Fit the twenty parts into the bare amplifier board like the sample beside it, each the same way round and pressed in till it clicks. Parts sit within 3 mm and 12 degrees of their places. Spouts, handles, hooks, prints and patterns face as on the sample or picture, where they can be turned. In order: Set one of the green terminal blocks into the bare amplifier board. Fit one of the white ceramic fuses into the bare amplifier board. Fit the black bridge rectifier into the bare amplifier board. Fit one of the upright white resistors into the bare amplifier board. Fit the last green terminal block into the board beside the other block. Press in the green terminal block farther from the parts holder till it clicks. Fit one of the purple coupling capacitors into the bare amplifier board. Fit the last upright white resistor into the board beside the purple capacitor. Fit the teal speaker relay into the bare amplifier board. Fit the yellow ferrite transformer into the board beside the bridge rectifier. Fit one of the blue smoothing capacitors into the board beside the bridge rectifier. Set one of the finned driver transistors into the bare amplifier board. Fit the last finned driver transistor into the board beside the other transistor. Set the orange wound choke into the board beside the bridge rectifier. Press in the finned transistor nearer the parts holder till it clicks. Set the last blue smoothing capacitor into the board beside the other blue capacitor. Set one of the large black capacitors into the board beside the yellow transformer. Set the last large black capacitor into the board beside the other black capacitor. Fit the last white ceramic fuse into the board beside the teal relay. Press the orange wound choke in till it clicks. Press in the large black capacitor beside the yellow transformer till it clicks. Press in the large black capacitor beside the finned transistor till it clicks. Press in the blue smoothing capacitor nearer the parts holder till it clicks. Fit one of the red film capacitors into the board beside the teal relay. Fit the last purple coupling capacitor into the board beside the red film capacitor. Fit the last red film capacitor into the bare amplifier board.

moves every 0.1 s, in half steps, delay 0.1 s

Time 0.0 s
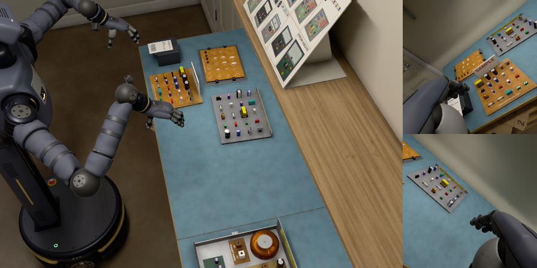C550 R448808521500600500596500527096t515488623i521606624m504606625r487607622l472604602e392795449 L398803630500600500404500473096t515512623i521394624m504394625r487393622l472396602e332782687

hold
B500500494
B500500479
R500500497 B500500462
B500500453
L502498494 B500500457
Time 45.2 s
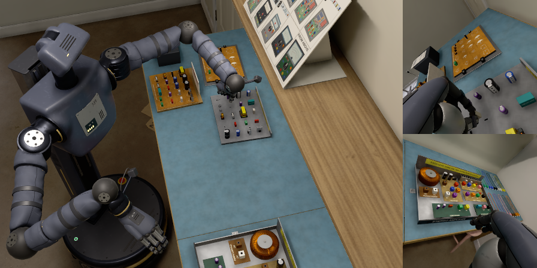C550 R442816414500600500587500451096t515488623i521606624m504606625r487607622l472604602e352803402 L510854596499600502528502404000t514462624i516445625m507456567r490460559l479460553e467791629

L499470531500530500500t504479491m500500497l500499498e472486532
L499486547500542500500e459496550
L500496558500554500500m500499498r499499499l500499499e445502561
L499500565500560500500
L499500565500560500500
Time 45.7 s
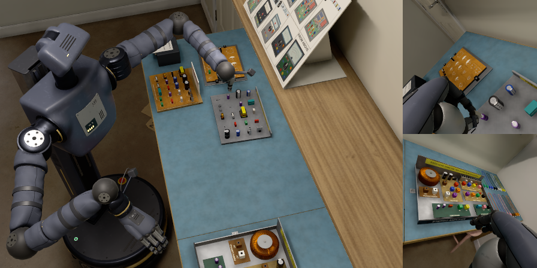C550 R442816414500600500587500451096t515488623i521606624m504606625r487607622l472604602e352803402 L510848608500600502490502400000t515462624i516445625m507455563r490459556l478458551e458787640

L499500565500562500500r500498499
L499500565500562500500
L498500567501562498500
L498500567501562498500e398514544
L498500567500562500500e400516535
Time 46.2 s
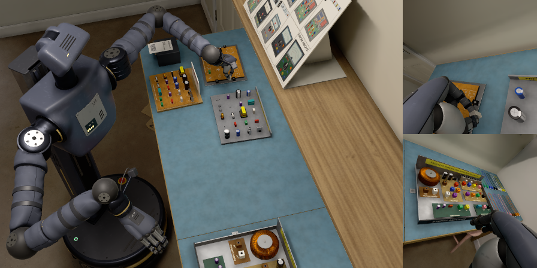C550 R442816414500600500587500451096t515488623i521606624m504606625r487607622l472604602e352803402 L510848626501600502436502423000t515462624i516445625m507455563r490457555l478458551e434790657

L499504565500562500500e404512528
L499514562498560499500e418506518
L500526558498556499500e441504510
L500538548500544500500
L500546534500530500500
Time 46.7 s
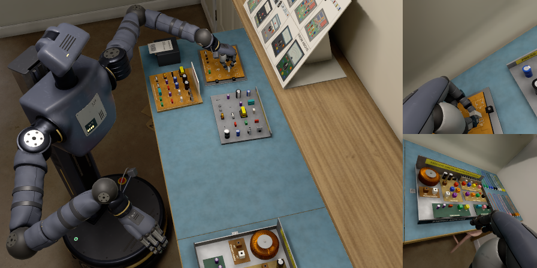C550 R442816414500600500587500451096t515488623i521606624m504606625r487607622l472604602e352803402 L509852643502600501405502468000t515462624i516445625m507455563r490457555l478458551e411793663

L500538518500518500500
L499524507
L500510500498502499500
L500502500
hold
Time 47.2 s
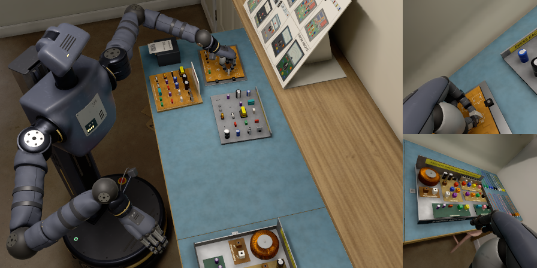C550 R442816414500600500587500451096t515488623i521606624m504606625r487607622l472604602e352803402 L509860647502600500402502480000t515462624i516445625m507455563r490457555l478458551e409792663

hold
L500502500500490500500
L502504501500482500500
L503506500500488500500
L500506500
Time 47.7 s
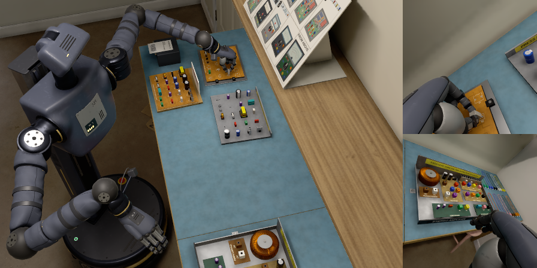C550 R442816414500600500587500451096t515488623i521606624m504606625r487607622l472604602e352803402 L509860647502600500404502472000t515462624i516445625m507455563r490457555l478458551e410792663

L500508500
L498508499
L498508499
L500508500
hold
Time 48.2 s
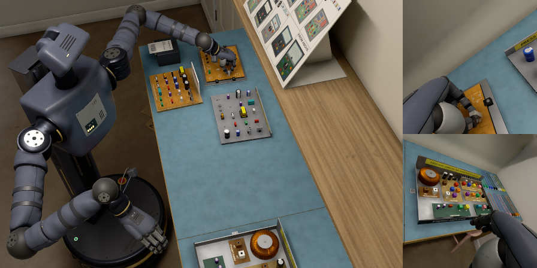C550 R442816414500600500587500451096t515488623i521606624m504606625r487607622l472604602e352803402 L509862647502600500404502472000t515462624i516445625m507455563r490457555l478458551e411792663

L499504502
hold
hold
L499510502t505471486i506528485
L499516502t505470485i506530484
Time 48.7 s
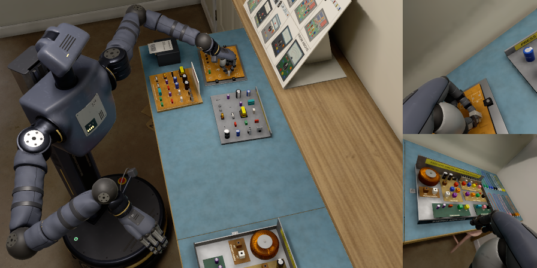C550 R442816414500600500587500451096t515488623i521606624m504606625r487607622l472604602e352803402 L510862647502600500404502472000t515462624i516445625m507455563r490457555l478458551e411792663

L499522502t505469485
L499528502i506531483
L499530502e507508498
L499534502e507510498
hold
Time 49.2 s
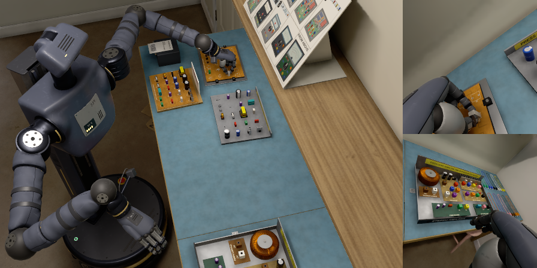C550 R441816414500600500587500451096t515488623i521606624m504606625r487607622l472604602e352803402 L509863647504600501404504472000t514461623i517445625m507455563r490457555l478458551e411793663

hold
hold
L499522502
L499514502
L500510500
L500506500500500503500t503477490i504524488
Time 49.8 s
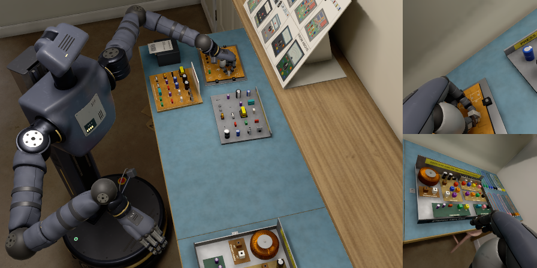C550 R441816414500600500587500451096t515488623i521606624m504606625r487607622l472604602e352803402 L509863647503600501404503472000t514461623i517445625m507455563r490457555l478458551e411793663

L500506500t501492497i501509497
Lt500501500i500499500
Lt500502500i500498500
Lt500503500i500497500
Lt500503500i499497500
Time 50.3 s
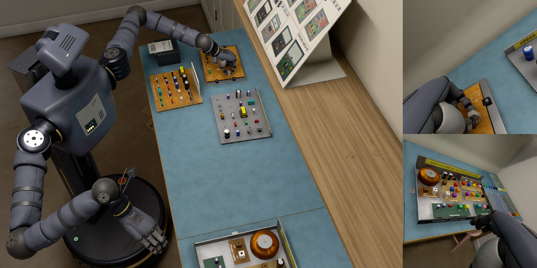C550 R442816414500600500587500451096t515488623i521606624m504606625r487607622l472604602e352803402 L509864647502600501404502471000t514463624i516443625m507455563r490457555l478458551e411793663

hold
Lt501502500m500501503r500502502l500501502
Li500498500r500501503l500501503
L500498500t501502501m500501507r500502507l501502506
L500496500i500499500r500500505l500501503
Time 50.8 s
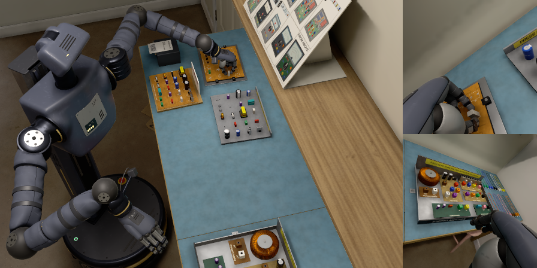C550 R442816414500600500587500451096t515488623i521606624m504606625r487607622l472604602e352803402 L509864647502600501404502472004t514467624i516439625m507456565r490458557l478459552e411793663

L500488500m500500503r500501503
L500476497m499500502r500500502l500500502
L503460484m499500502r500500502
L508448467t500502500i499497500r500500502
L512460441500502500500m500500502r500500502l500500502
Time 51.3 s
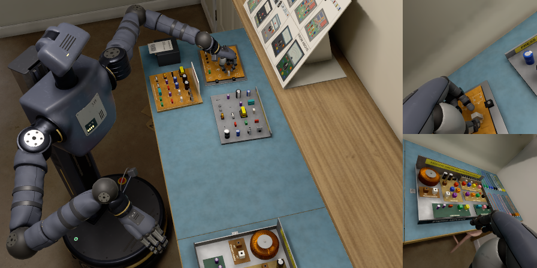C550 R442816414500600500587500451096t515488623i521606624m504606625r487607622l472604602e352803402 L510859646502600501404502471006t515468625i516438626m506456571r490459563l478460557e410792663

L517478419501504498500m500500502e538506493
L523492403501504498500m500500502l501500501
L524498393501504498500r500501501l501501501
L524502391500504497500m500500501
L524500391498504499500
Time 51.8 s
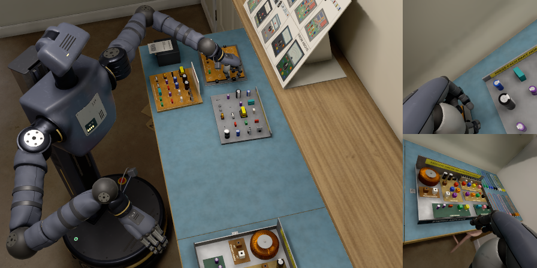C550 R442816414500600500587500451096t515488623i521606624m504606625r487607622l472604602e352803402 L515853623503600502403504474009t514470625i515435626m506456574r490459565l479460559e423792661

L522500389500504500500
L524500391501504498500
L524502391500504497500
L522502392500504497500
L522504402501504498500
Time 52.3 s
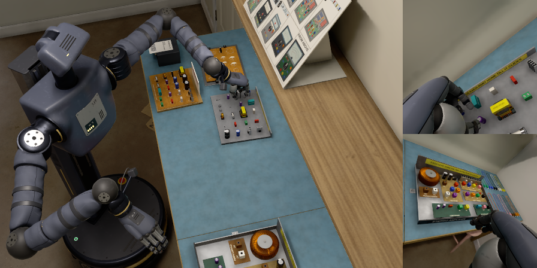C550 R442816414500600500587500451096t515488623i521606624m504606625r487607622l472604602e352803402 L521853592505600501403505478009t514470625i515435626m506456574r490460566l479461560e446789650

L518512412500504500500e567494442
L514526435498504499500e549498453
L509534460e533502465
L503530481
L501520496
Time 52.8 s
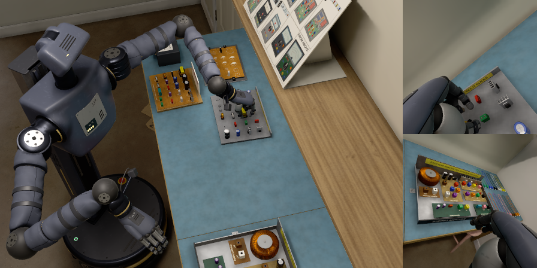C550 R442816414500600500587500451096t515488623i521606624m504606625r487607622l472604602e352803402 L526858571506600501402506481009t514470625i515435626m506456574r490460566l479461560e462788635

L499510502
hold
L500500500
hold
hold
L498506499
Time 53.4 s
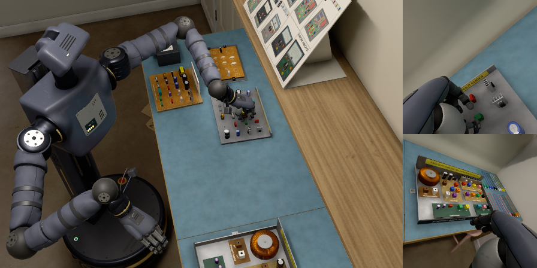C550 R442816414500600500587500451096t515488623i521606624m504606625r487607622l472604602e352803402 L526861571506600501402506481009t514470625i515435626m506456574r490460566l479461560e463789634

L497514500500498500500
L497518500
L500518500
L500514500
Lt501495500i501505500
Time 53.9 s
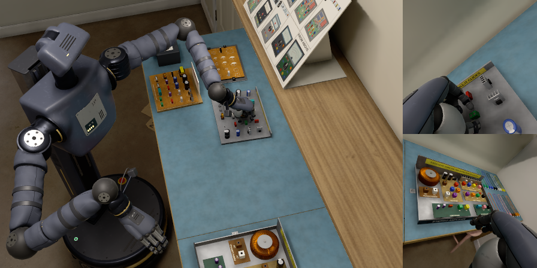C550 R442816414500600500587500451096t515488623i521606624m504606625r487607622l472604602e352803402 L526865570506600501402506480009t514470625i515435626m506456574r490460566l479461560e464790633

L500502500t501494500i501506500
hold
Lt500495500i500506500
Lt500495500i500505500
Lt499497500
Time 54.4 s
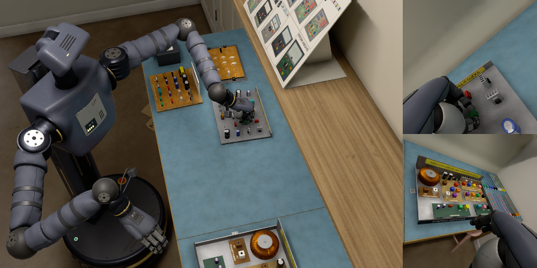C550 R442816414500600500587500451096t515488623i521606624m504606625r487607622l472604602e352803402 L526865570506600501402506480000t515464625i516442626m506456574r490460566l479461560e464790633

Lt501492497i502509497m500500499r500500499l500500499
Lt502484493i503517493m500500497r500500497l500500497
Lt503477490i504522489l501500497
Lm500500497r500500497e496508505
Lt503477491i504522490m500500497r500500497l501499497e495522503
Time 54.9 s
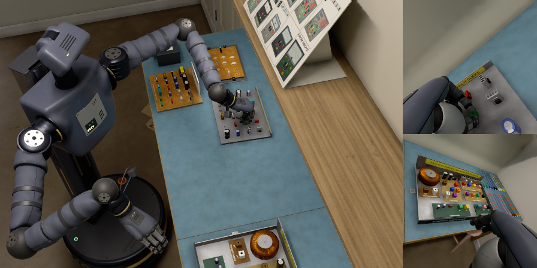C550 R442816414500600500587500451096t515488623i521606624m504606625r487607622l472604602e352803402 L526866570506600501402506480000t515462624i517444625m506456571r490460563l479461557e464790633

Lm500500497e493530505
Lm500500497r500500497e492528506
Lm500500497r500500497l500500498e492526506
Le492524506
Lm500500497r500499498l500500498e492528503
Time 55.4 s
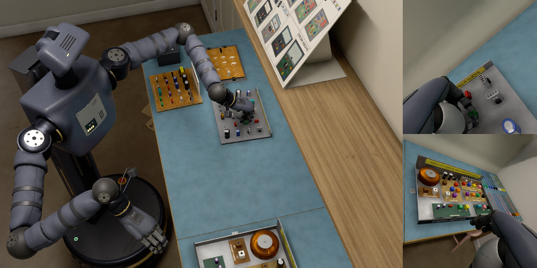C550 R442816414500600500587500451096t515488623i521606624m504606625r487607622l472604602e352803402 L526865570506600501402506480000t514462624i516444625m506456567r490460559l479460554e462797635

Le492528503
Lm500500497r500499498l500499499e492526503
Le492530501
Le490528502
Lt504477491m500499499r499499499l500499499e491532498
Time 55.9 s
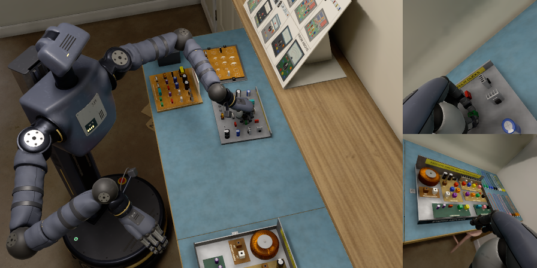C550 R442816414500600500587500451096t515488623i521606624m504606625r487607622l472604602e352803402 L526865570506600501402506480000t514462624i516444625m506456564r491459557l479459552e460805636

Le490532499
Le489534498
Lr500498500e488538495
L500498500e490532496
L499490502e496512499
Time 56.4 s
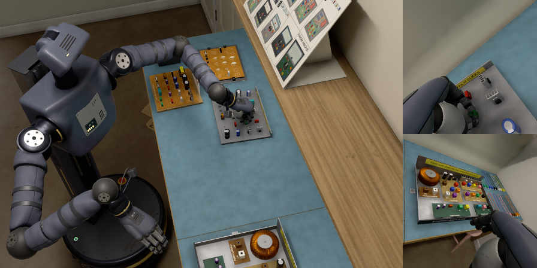C550 R442816414500600500587500451096t515488623i521606624m504606625r487607622l472604602e352803402 L526865570506600501402506480000t514462624i516444625m506455563r490457556l478458551e457814635

L498480499
L498474499
L499464502500502500500
L498442506500508500500
L494426513500516500500
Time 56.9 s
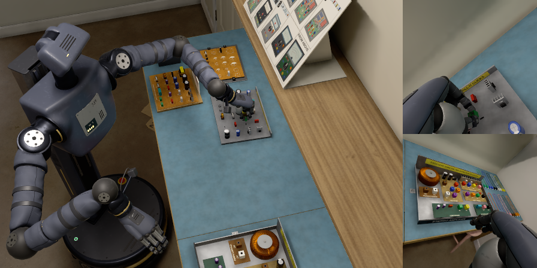C550 R442816414500600500587500451096t515488623i521606624m504606625r487607622l472604602e352803402 L525858571506600501402506482000t514462624i516444625m506455563r490457556l478458551e456814636

L486424525500530500500
L481430537500544500500t505477490
L476450546500554500500
L474472549499562502500
L472488550499564502500
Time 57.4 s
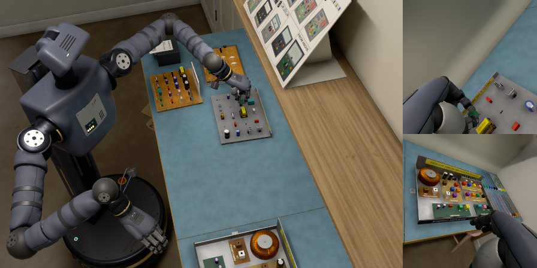C550 R442816414500600500587500451096t515488623i521606624m504606625r487607622l472604602e352803402 L521841580506600499402506520000t515462624i516444625m506455563r490457556l478458551e447794649

L475496550499562502500
L479500545499554502500
L482500542498548499500e468470509
L483500541500548500500
L480500541500550500500
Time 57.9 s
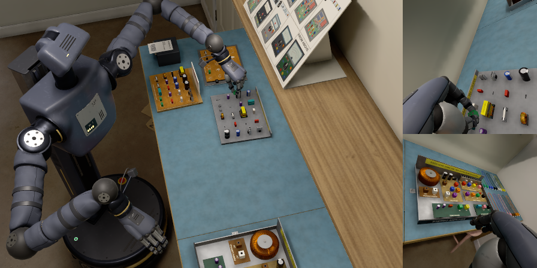C550 R442816414500600500587500451096t515488623i521606624m504606625r487607622l472604602e352803402 L514840592505600496426506567000t515462624i516444625m506455563r490457556l478458551e433772655

L477502541499552502500
L478500544499558502500
L475500547500564500500
L474500549500566500500
L474500549500564500500
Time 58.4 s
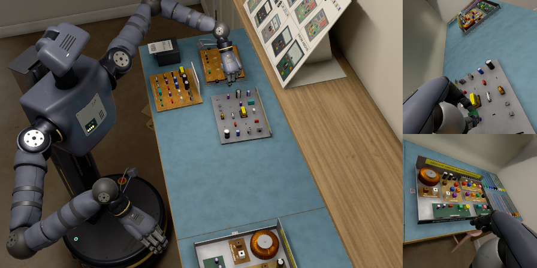C550 R442816414500600500587500451096t515488623i521606624m504606625r487607622l472604602e352803402 L508840605502600494471506595000t515462624i516444625m506455563r490457556l478458551e430776657

L475500550500564500500
L474502551502566501500
L474502551502566501500
L474502551502564501500
L474500549502564501500
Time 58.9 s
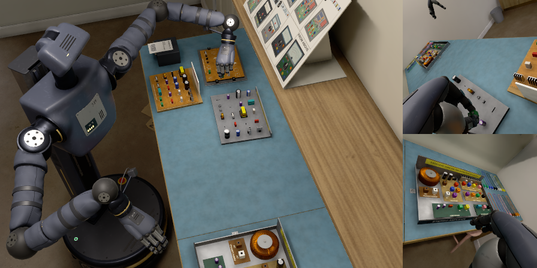C550 R442816414500600500587500451096t515488623i521606624m504606625r487607622l472604602e352803402 L501840619499600493531507595000t516462624i516444625m506455563r490457556l478458551e436782655

L474500549503564503500
L474502551504564501500
L476502548503560500500
L482500532502542501500
L489500519502526501500
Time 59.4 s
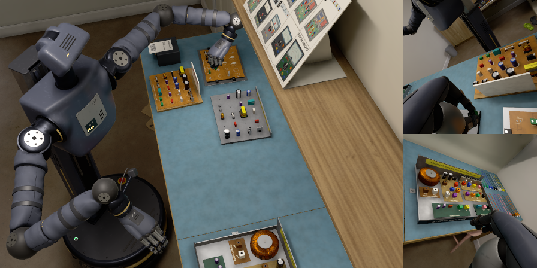C550 R442816414500600500587500451096t515488623i521606624m504606625r487607622l472604602e352803402 L494839632495600495578507563000t516462624i516444625m506455563r490457556l478458551e441786653

L493502515503518500500
Re501500498 L494502513503516500500t504478491e503490497
Re498500499 L493500515502516501500e503480497
L493500515502518501500e505474494
L494498513502518501500e504478495
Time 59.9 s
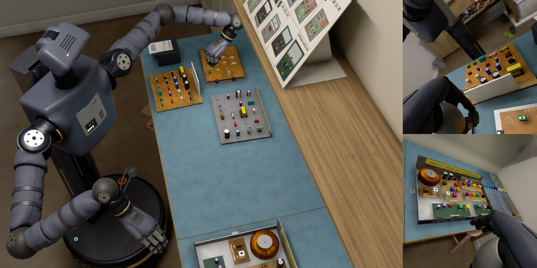C550 R442816414500600500587500451096t515488623i521606624m504606625r487607622l472604602e352803402 L492840636494600497587507549000t516462624i516444625m506455563r490457556l478458551e442785652

L491502513500522500500e503480497
L486506525500534500500e500476497
L485512529500538500500e500478497
L489528522500528500500e501494498
L492546512500516500500e502518501
